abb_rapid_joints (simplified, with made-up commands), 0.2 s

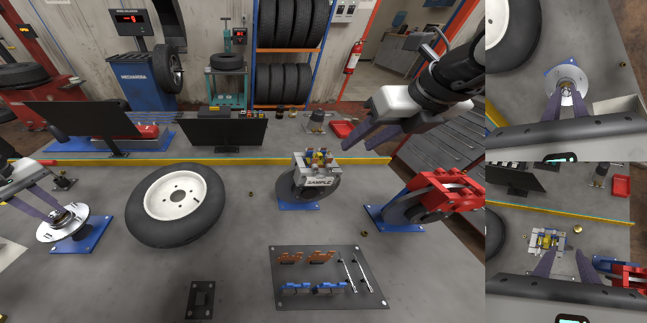R joints 121 65 -99 117 -90 86 52, 479 -290 1129, 43 0 -91, 1 -100 0, 50. L joints 66 84 -68 87 -92 88 -108, 397 554 939, -1 -1 -100, -94 35 0, 23. Torso joints 401. Base. Head 0 43. Camera 153 0 1375, 73 0 -68, 0 -100 0
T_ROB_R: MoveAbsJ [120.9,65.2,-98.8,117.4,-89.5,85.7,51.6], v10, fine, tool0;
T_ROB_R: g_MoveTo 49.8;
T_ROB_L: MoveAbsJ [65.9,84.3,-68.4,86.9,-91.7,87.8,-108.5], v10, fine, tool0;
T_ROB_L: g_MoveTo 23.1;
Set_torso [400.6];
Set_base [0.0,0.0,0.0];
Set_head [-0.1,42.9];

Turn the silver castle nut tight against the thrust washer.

T_ROB_R: MoveAbsJ [120.9,65.2,-98.8,117.5,-89.5,85.7,51.6], v10, fine, tool0;
T_ROB_L: MoveAbsJ [64.9,84.9,-67.6,87.3,-91.0,86.9,-135.2], v20, fine, tool0;
T_ROB_L: g_MoveTo 0.1;
Set_base [-0.1,0.0,0.0];
